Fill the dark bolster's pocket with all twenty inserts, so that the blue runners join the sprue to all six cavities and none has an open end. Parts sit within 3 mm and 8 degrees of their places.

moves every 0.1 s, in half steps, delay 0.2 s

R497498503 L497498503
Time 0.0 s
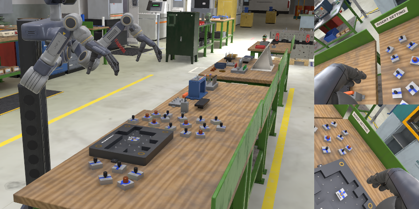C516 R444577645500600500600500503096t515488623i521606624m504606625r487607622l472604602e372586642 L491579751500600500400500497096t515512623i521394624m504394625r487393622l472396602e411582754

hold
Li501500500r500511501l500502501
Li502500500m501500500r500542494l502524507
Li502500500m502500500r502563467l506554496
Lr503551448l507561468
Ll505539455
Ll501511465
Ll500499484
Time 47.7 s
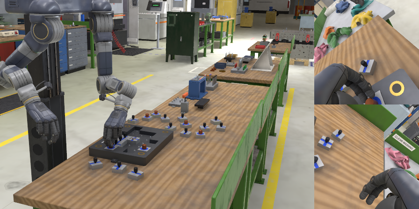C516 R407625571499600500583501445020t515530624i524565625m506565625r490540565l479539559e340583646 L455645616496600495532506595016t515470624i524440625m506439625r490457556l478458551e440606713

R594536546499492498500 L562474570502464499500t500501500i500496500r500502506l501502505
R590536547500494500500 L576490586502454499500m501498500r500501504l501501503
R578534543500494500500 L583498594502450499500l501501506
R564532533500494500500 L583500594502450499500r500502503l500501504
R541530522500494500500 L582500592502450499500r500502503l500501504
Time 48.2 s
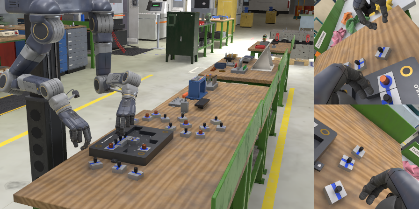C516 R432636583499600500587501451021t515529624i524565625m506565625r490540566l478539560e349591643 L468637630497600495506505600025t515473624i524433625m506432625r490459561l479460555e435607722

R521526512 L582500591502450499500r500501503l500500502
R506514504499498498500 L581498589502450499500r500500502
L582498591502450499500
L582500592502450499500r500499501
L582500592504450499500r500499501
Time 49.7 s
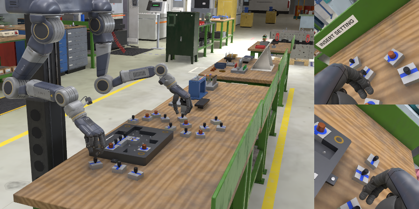C516 R443643588500600500589500455021t515529624i524565625m506565625r490540566l478539560e353595640 L536638706500600499402500520026t515473624i524433625m507432625r490460566l478461559e437607720

L502518506502490499500
hold
hold
hold
L497512499
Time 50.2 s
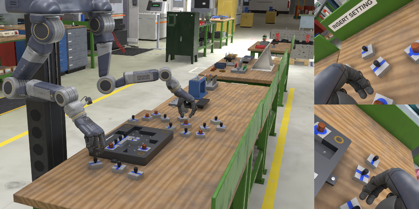C516 R443643588500600500589500455021t515529624i524565625m506565625r490540566l478539560e353595640 L541643711500600500400500503026t515473624i524433625m507432625r490460566l478461559e439607718

L497524499t500497501i500503501m500505500
L498530501t500496501i500504501
L498528501t500496500i500505500m500506500
L498522501t500494500i500507500m500506500
L498516501t500494500i500507500m500506500
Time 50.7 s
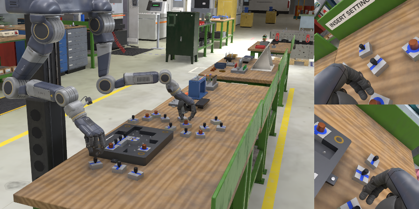C516 R443643588500600500589500455021t515529624i524565625m506565625r490540566l478539560e353595640 L541648711500600500400500504021t515471625i524435626m507436626r490460566l478461559e438607719

Li500506500m500500499
Lt500498499m500502499
L496502501t501493498i499503499m500504499
Lt501489496i499505497m499507498r500500497l501500498
Li499505498m499506498
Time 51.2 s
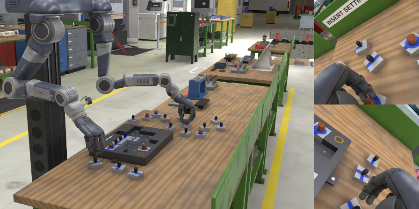C516 R443643588500600500589500455021t515529624i524565625m506565625r490540566l478539560e353595640 L541651711500600500400500504012t514468625i524442626m507439625r490460566l478461559e438607719

Lt502488497r500500497l501500497
Lr500500497
Lt501488497i498506498l500500498
L499498503t501487496m500506498r500500497l500500498
L499482503r500500497l500500498
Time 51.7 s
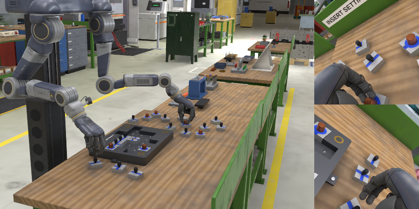C516 R443643588500600500589500455021t515529624i524565625m506565625r490540566l478539560e354595640 L541651711500600500400500504011t515467625i524442626m506441626r490460562l479461556e438607719

L498462501t501489497m500505498l500499498
L497436492499508498500t501490497i499506498r500499498l500499498
L489422480502516499500t501489497l500499498
L471428453502526499500t501488496i499507498m500506497r500499498l500499498
L453448423502534499500t501487496r499499499
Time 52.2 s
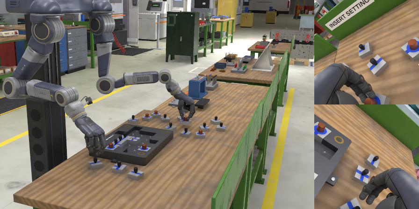C516 R443643588500600500589500455021t515529624i524565625m506565625r490540566l478539560e353595640 L540644710500600500400500506011t515467625i524442626m506441626r490460558l479460553e438607719

L442472406503538501500r499499499l500499499
L440490400503538501500r499499499
L440498398503536501500r500498499
L440498398502536499500
L440498398502536499500
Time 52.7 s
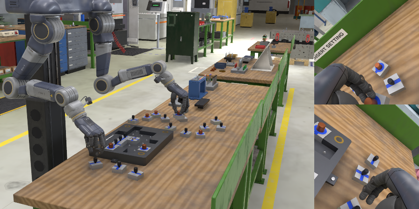C516 R443643588500600500589500455021t515529624i524565625m506565625r490540566l478539560e353595640 L529633690500600503407499536010t515467625i524442626m506441626r490458556l478458551e435607721

L440498400502536499500
L439498400502538499500
L439498400502538499500
L439496400502536499500
L441498402502536499500
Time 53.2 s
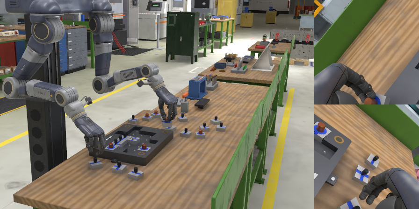C516 R443643588500600500589500455021t515529624i524565625m506565625r490540566l478539560e353595640 L513633661502600505425498566010t515467625i524442626m506441626r490457556l478458551e435607721

L448506414502534499500
L458512432502530499500
L474520460500522500500
L488524483497514499500
R499498503 L497516499497508499500
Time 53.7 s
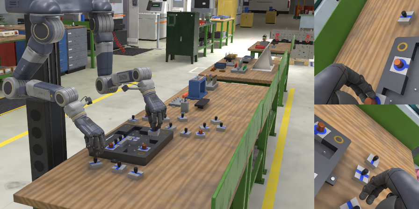C516 R443643588500600500589500455021t515529624i524565625m506565625r490540566l478539560e353595640 L499635636505600507450496587010t515467625i524442626m506441626r490457556l478458551e440606714

L499504503500502500500
hold
hold
hold
hold
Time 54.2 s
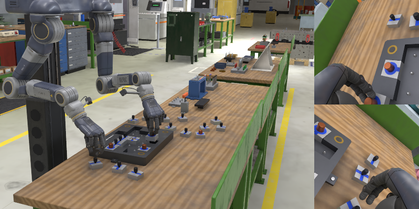C516 R443643588500600500589500455021t515529624i524565625m506565625r490540566l478539560e353595640 L497639634506600507456496590010t515467625i524442626m506441626r490457556l478458551e440606714

L499496504
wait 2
L499498503
Lt500488496i498507497
hold
R498506501 L499502503500502500500
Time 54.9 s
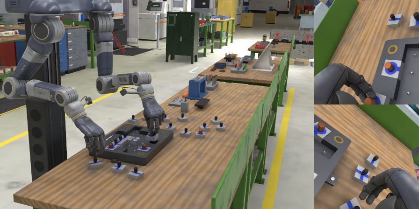C516 R443643588500600500589500455021t515529624i524565625m506565625r490540566l478539560e353595640 L497639634506600507456496590010t515467625i524442626m506441626r490457556l478458551e440606715

R498518501 L498514505502504499500
R499526503t500504500i500496500m500495500 L498518505502504499500
R499528503 L498512501
R499526503i500495500m500495500 L497504499
R499518503t500503500i500495500m500495500 L497500497
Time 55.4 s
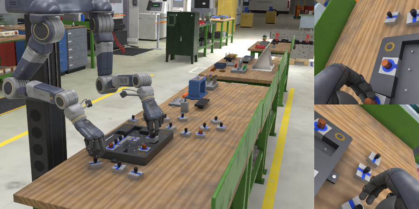C516 R443647588500600500589500455020t515529624i524564625m506565625r490540566l478539560e353595640 L497642635506600508458496591010t514467624i524442625m506441626r490457556l478458551e439607715

R498510501t500503500i500495500m500495500 L497500499498500501500
Rt500503500i500495500m500495500 L501500502494500502500
Rt500501500i500498500m500501500 L502506506491500503500
Rt500503499i499498499m500499499r500500499l501500499 L503510508489500504500
Rt501508497i499497498m500497498r500500497l501500498 L503512508489500504500
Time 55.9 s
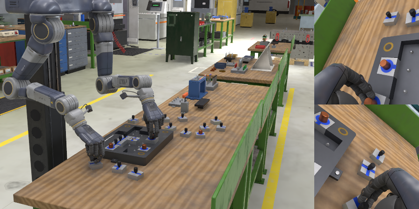C516 R443651588500600500589500455008t515534624i524557626m507557626r490540566l478539560e354595640 L497643634505600505458498591010t514467624i524442625m506441625r490457556l478458551e439607716

Rt501509497i499496498m499495498l501500497 L502512506492500503500
R499500503t501506499i499497499m499497499r500500497 L499510504496500501500
Rt500506499i499496499m500497499r500500497l500500497 L499504503
Rr500500497 L499500503
Rt500507498i499495499m500496499r500500497l500500498
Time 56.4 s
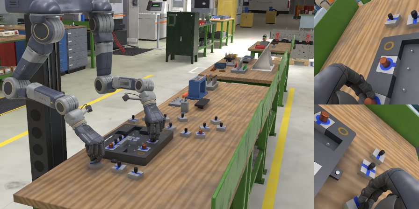C516 R443652588500600500589500455006t515535624i524557625m506556625r490540563l479539557e353595640 L498646635502600498458503591010t514467624i524442625m506441625r490457556l478458551e438607718

Rr500500497l500501498
R498490501l500501498 Lt500494498i499503499m500503499
R498470501i499495498r500501497l500501498 Lt500501500i500501500m500501500
R502446506499496498500t501508497l500501498 Lt500502500i500499500m500499500
R510422516499488498500t501509497i499494498m500496498 L499496503t500502500i500497500m500497500
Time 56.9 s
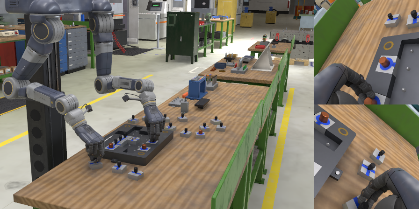C516 R443651588500600500589500455006t515535624i524557626m506556625r491540559l479540554e353595640 L498647635502600498458503591011t514467624i524442626m506441626r490457556l478458551e438607718

R526424538500478500500t501510497r499501499l500501499 L499488503t500503500i500496500m500496500
R547442569499468498500t501511497i499493498m500495498l500501499 L499472503t500505500i500493500m500494500r500501502l500501501
R563466593499462498500r499501499 L498462520500496500500t500503500r500503503l500500503
R570484601499460498500r500502499 L496458550500488500500r500501505l500501504
R572494604499460498500 L492468583501478502500t501501500i500498500m500498500r500501503l501503504
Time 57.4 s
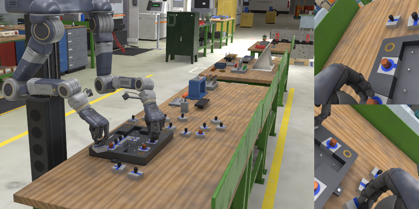C516 R448635596501600500595499469006t515536624i524557626m506556625r490542557l478542551e355596637 L498644635502600498458503591020t514472625i524437626m506436626r490457556l478458551e438607718

R572498606499460498500 L491484611501470502500r500499505l501502505
R565502598501462497500 L490496626501464502500r500501505
R556508582501466497500 L490500630500462500500
R539516559501472497500 L491500628500462500500r500500502l500500501e434478580
R519526530501480497500 L490500626501462502500r500500501l500500501
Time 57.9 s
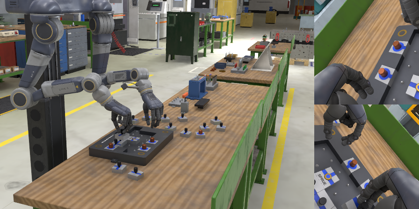C516 R468634624502600500600498506005t515536624i524556626m506556626r490543556l478542551e367603629 L496637658502600498439502579026t515474625i524433626m506432626r490459564l479461558e426607732

R505524509501488497500 L490500626503464501500
L490500626503464501500
L488500627501462502500
L491500628501462502500
L491500628501462502500
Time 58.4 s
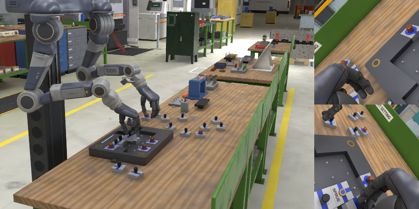C516 R474639632503600501597497523005t515536624i524556626m506556626r490543556l478542551e372604628 L494637693501600499415502553026t515474625i524433626m506432626r490460566l478461559e407599750

L490502626500462500500
L491506615502464499500
R498498501 L492512600503468501500
L495520572501474502500e483490493
L496530537500480500500
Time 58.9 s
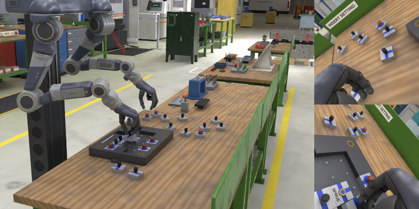C516 R473639632504600501597496523005t515536624i524556626m506556626r490543556l478542551e372604628 L491638728501600500402501519026t515474625i524433626m506432626r490460566l478461559e390588752

L498526513500488500500
L499512503
hold
hold
hold
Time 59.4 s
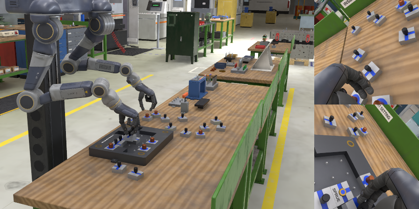C516 R473639632504600501597496523005t515536624i524556626m506556626r490543556l478542551e372604628 L490643738500600499400500503026t515474625i524433626m506432626r490460566l478461559e387587750

hold
L499500498
hold
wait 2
R497506499497502499500 L497512499
R497516499497504497500 L496524499502500499500t500495500i500506500m500505500
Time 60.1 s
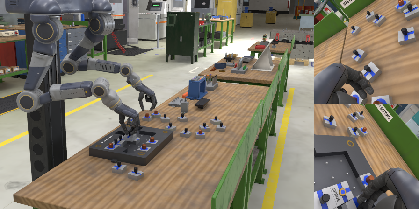C516 R473639632504600501597496523005t515536624i524556626m506556626r490543556l478542551e372604628 L490644738500600499400500504026t515474625i524433626m506432626r490460566l478461559e387587750

R498520501499504498500 L498528501m500506500
R498516501 L498528501t500495500i500507500m500506500
R497514503 L498522501t500495500i500507500m500506500
R495514504 L498514501t500495500i500507500m500502500
R497514503 L498508501t500498500i500503499
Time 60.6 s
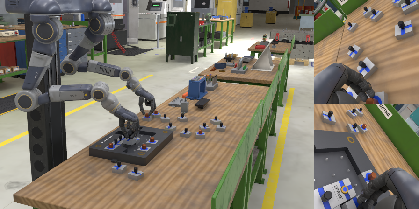C516 R473643632505600500598495520005t515536624i524556626m506556626r490543556l478542551e370604628 L490650738500600500400500504015t515469625i524439626m506438626r490460566l478461559e388588749

R499514503 Lt500495498i499503498m500503498
Lt501491497i499504498m500506497r500500498l501500498
R498500501 Lt501488496i499506498m499507497r500500497
Lt501492498i499504499m499505499l501500497
Lr500500497
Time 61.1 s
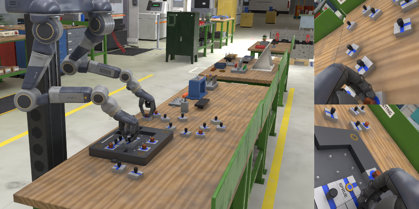C516 R473647632505600500598495520005t515536624i524556626m506556626r490543556l478542551e369603628 L490652738500600500400500504011t515467624i524442625m507440625r490460565l479461559e388588749

Lr500500497l501500498
Lm500504498l500500498
Lr500500497l500500498
hold
R499500498t502510497i498493497 Lr500499497l500499498
hold
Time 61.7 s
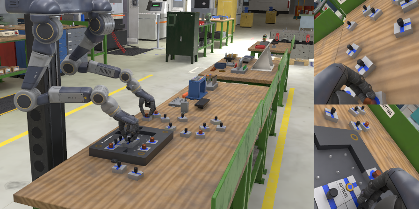C516 R473647632505600500598495520005t515536624i524556626m506556626r490543556l478542551e369603628 L490651738500600500400500504011t515468624i524443626m506440625r490460560l479461554e388588749

R499500498
Lr499499499l500499499
hold
hold
Rt501505499i499496499m500498499 L497480499
Rt499500500i500499500m500499500 L497458497500502500500
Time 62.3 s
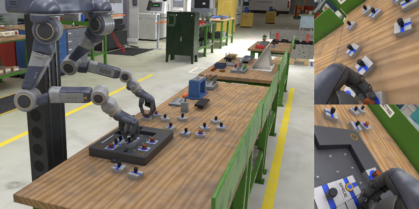C516 R473647632505600500598495520005t516536624i524556625m506555625r490543556l478542551e369603628 L490651738500600500400500504011t515468624i524443626m506440625r490458557l478459552e388588749

Rt500499500i500502500m500502500 L497434491500512500500t500491497r500499499l500499499
R497496499t500498500i500503500m500503500 L491420473500526500500t500490497
R498482501t500496500i500504500m500504500 L477430438501542502500t500489497i499505498m500505498r500499499
R499468496500502500500t500495500i500506500m500507500r500499502l500499501 L461454405503554501500t501488496m500506497
R496462476500510500500t500497500i500504500r500496504l501498505 L455478386503560501500
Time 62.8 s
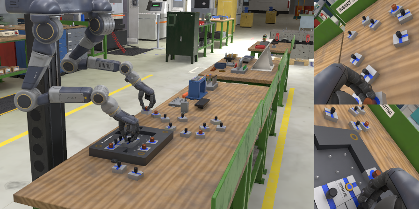C516 R473647632505600500598495520009t515534624i524559626m506557626r490543556l478542551e369603628 L489639735500600500401500513011t515467624i524442626m506440626r490458556l478458551e387585753

R493460448501518502500r500499505l500499503 L453492381503560501500
R487474420501530502500t500499500i499502500m500503500r500499503l501498505 L452498379503560501500e553518533
R487488399501540502500r500501504l500499504 L452498379503560501500
R483498389501542504500 L453498381501560502500
R485498387501542502500r500501503l500500502 L453498381501560502500
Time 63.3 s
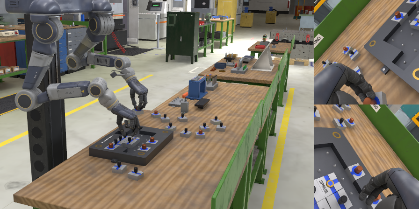C516 R472638622504600499600496507020t515530624i524564626m506564626r490541561l478540555e370604630 L478633705500600504422498563011t515467624i524442625m506440625r490457556l478458551e395584764

R485500389501542502500t500499500r500500502 L453498381502558499500
R484502391501542502500l501500501 L454498383502558499500
R485510406501540502500r500499501 L457506398502554499500
R487518426501536502500r500499501 L466514419502548499500
R493524456499526503500 L478522453500536500500
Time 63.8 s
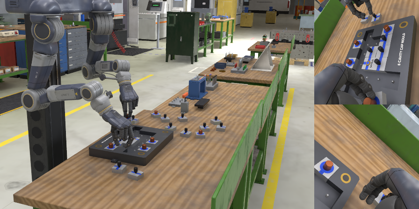C516 R468638591501600500594499467022t515529624i523565626m506566626r490541565l478539559e376605633 L466633673502600506469495595011t515467624i524442625m506440625r490457556l478458551e416599757

R496524482498516501500 L489526480498524501500
R497516497498508501500 L495518498498512501500
hold
hold
R499498503500500500500
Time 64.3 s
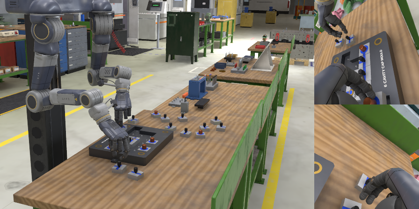C516 R467644580500600500585500447022t515528624i523565626m506566626r490540566l479539559e379606633 L461639660504600506499494600011t515467624i524442625m506440625r490457556l478458551e423603748

hold
R499500503 L501500502
R499510503 L499508504
R497522503t500504500i500495500m500495500 L500516506497498499500
R499528503t500505500i500494500m500494500 L499516504
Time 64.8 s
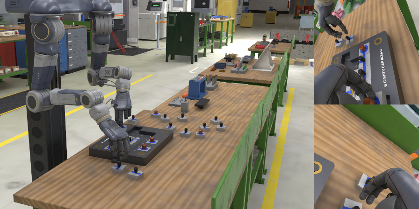C516 R467644580500600500585500447022t515528624i523565626m506566626r490540566l479539559e379606633 L461640660504600505499495600011t515467624i524442625m506440625r490457556l478458551e423603748

R499528503t500505500i500494500m500494500 L498508501
R498524501t500505500i500493500m500494500 L497502497
R498516501t500504500i500494500m500494500 L497500497
Rt500504500i500493499m500494499 L496502499496500501500
Rt500503499i500497499m500498499 L497504503492500503500
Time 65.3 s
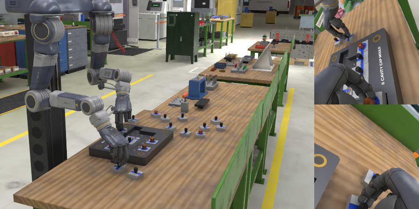C516 R467651580500600500585500447009t515534625i524558626m506558626r490540566l479539559e378606634 L461643660504600505498496600011t515467624i524442625m506440625r490457556l478458551e422603749

Rt500509497i499497498m500497498r500500498l500500499 L498508507489500504500
Rt501513495i498496498m499496497r500500497l500500497 L499510509487500505500
Rt501512496m499495497 L498514507491500503500
Ri499495498r500500497l501500497 L499514504494500502500
Rt501510497i499494498r500500497 L501508502
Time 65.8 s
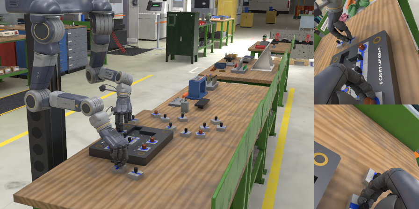C516 R467651580499600500585500447006t515536624i524556626m506557625r490540563l479539557e378606634 L461645661501600496498504600011t515467624i524442625m506440625r490457556l478458551e420601753

Rl501501498
Rr500500497l500500498
hold
Rr500501497l500500498
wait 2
Rr499501499l500501499
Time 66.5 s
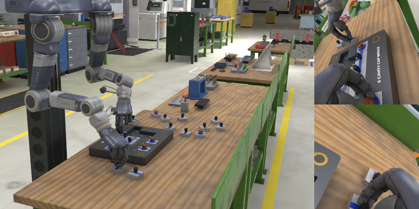C516 R466651580500600500585500447005t516536624i524555626m506557625r491541558l479540553e378606634 L461647661501600495498505600010t515467624i524442625m506440625r490457556l478458551e419601754

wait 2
R500482500r500501499l500501499 Lt500494498i499503499m500503499
R501464502 Lt499500500i500501500m500501500
R502444506501488497500 L498498501t500501500i500498500m500498500
R503430514501472497500 L499494503t500502500i500497500m500497500
R513430538501456497500 L499482503t500503500i500496500m500496500
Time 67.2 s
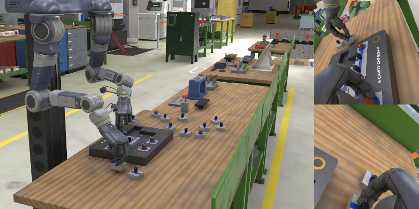C516 R467645581500600500587500450005t516536624i524555626m506557625r490542556l478542551e379606634 L461647661501600495498505600013t515469624i524442626m506439626r490457556l478458551e419601754

R521440562504444499500 L500466506t500504500i500493500m500496500r500501502l500501501
R528464583504438499500 L510458528500496500500t500503500r500503503l501502505
R534486592504436499500 L523460555500490500500t500502500i500495500m500497500r500502506l500501503
R535496598504436501500 L537474584502484499500t500502500r500501504l501502505e470478536
R535496598506438500500 L546490605503480501500l501501504e462472538
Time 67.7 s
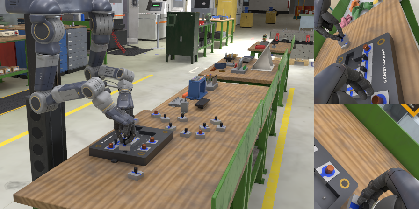C516 R472633595501600503600499493005t516536624i524555626m506557625r490542556l478542551e384607632 L463640665501600494495506600023t515472624i524434625m506434625r490460559l478460554e418600754

R535496596506438500500t500510497r500501500 L549498612503478501500r500500502
R534498594504438501500 L549500614503478501500r500500502
R534498594504438501500 L551500613503478501500r500500502l500500502
R534500592504440501500 L551500612502478499500r500500502
R530508581504444501500e560494503 L549500612502480499500r500500502
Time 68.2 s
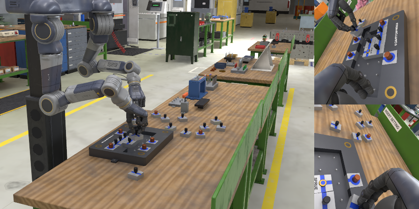C516 R482633622497600506586499551005t515536624i524555626m506557625r490543556l478542551e394608630 L476637695501600496476504597026t515474624i524433625m506433626r490460563l479461558e408593762

R522516564503450501500 L549502612503478501500r500500502
R511522539503462501500 L551500612503478501500e511506496
R503524514503476501500 L551498612504478501500e522508501
R498514501502488499500 L548498610504478501500e529508505
R497502499 L548500608503478501500e534506514
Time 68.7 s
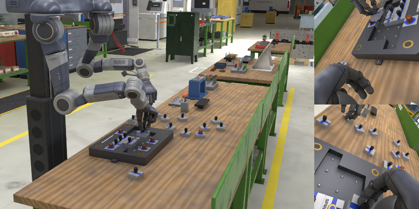C516 R488637639492599507555499584005t515536624i524555626m506557625r490543556l478542551e409606629 L490637726501600498457502590026t515474624i524433625m506432626r490460566l478461560e405593761

L543508595502480499500
L535516577502482499500
L521526548502486499500
L507528521502492499500
L499518504502496499500
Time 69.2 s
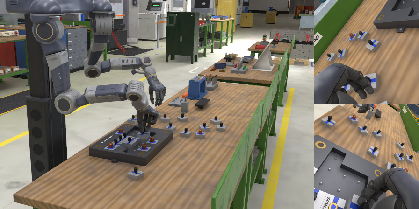C516 R488639639492599507552498585005t515536624i524555626m506557625r490543556l478542551e410606629 L502640751500600499441501580026t515474624i524433625m506432626r490460566l478461560e413594764

L497504499502498499500
hold
hold
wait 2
R497498499
R495498498
